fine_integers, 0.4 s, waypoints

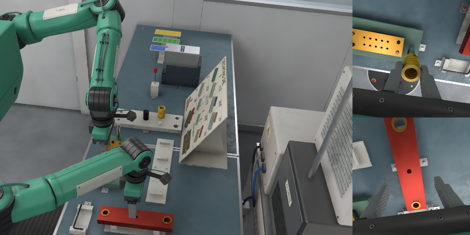R 643 -269 133, 0 -1 -100, 0 -100 1, 78. L 512 -97 175, 2 1 -100, 1 -100 -1, 30. Base. Camera 766 -979 1070, -2 77 -63, 99 9 7
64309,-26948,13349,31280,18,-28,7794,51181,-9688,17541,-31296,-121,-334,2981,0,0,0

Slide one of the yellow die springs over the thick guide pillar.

64352,-26929,13324,31268,17,-32,7794,51071,-9645,12741,-31297,-110,-298,17,-9,11,1
